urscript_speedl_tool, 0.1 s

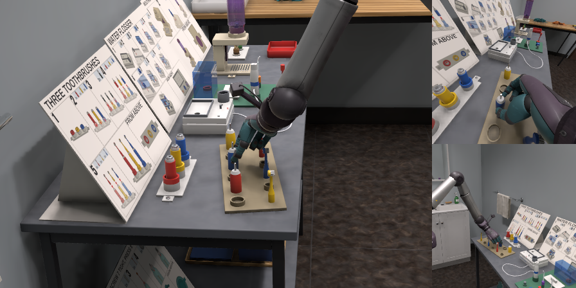R 12 673 1487, -52 86 4, 8 0 100, 15, tips 15 25 124, 15 68 125, 7 44 74, -10 40 66, -21 39 59. Base. Camera 718, -2 40 92, 100 5 0

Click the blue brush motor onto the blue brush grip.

speedl(in_tool([0.000, 0.000, 0.000, 0.00, 0.00, 0.00]), a=5)
rq_move(230)
set_thumb([0.000, 0.011, 0.000])
set_index([0.000, 0.000, 0.000])
set_middle([0.000, 0.000, 0.000])
set_ring([0.000, 0.000, 0.000])
set_little([0.000, 0.000, 0.000])
set_base([0.000, 0.000, 0.00])
